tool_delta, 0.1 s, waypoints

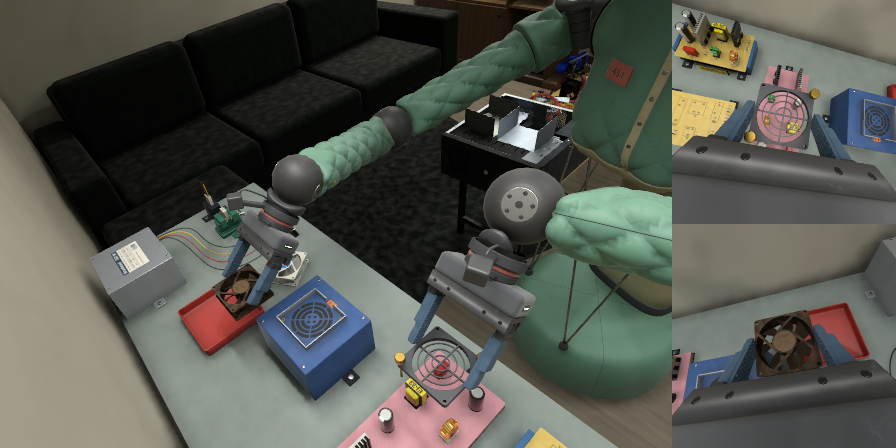R -248 535 487, -59 64 -49, -64 0 77, 79. L 65 488 290, -50 75 -42, -64 0 77, 79. Camera 670, -10 65 75, 99 15 0

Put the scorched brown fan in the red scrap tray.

R503524515500501500491 L500499500500500499490
